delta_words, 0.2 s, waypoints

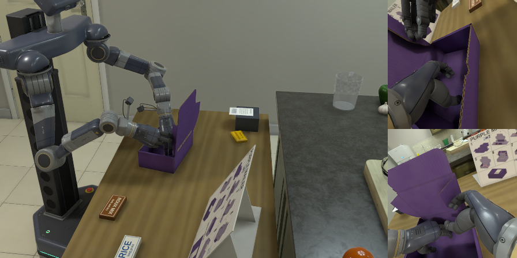R -119 864 1450, 51 55 66, 79 0 -61, 37, tips 15 21 124, 24 72 125, 6 74 125, -10 40 67, -21 39 59. L -120 991 1547, 2 100 1, -26 0 97, 59, tips 15 -12 124, 23 -87 125, 6 -83 125, -10 -41 65, -22 -39 59. Base. Camera 1008, 0 50 87, 100 0 0

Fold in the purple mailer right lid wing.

R left 29 near 24 tipnear 1 ccw 8 tipleft 1 close 1t500500500i500501500m500499500r500500500l500500500 L left 1 down 16 away 4 tipaway 1 open 1t500501501i500501500m500499500r500500499l500500500 B500500500
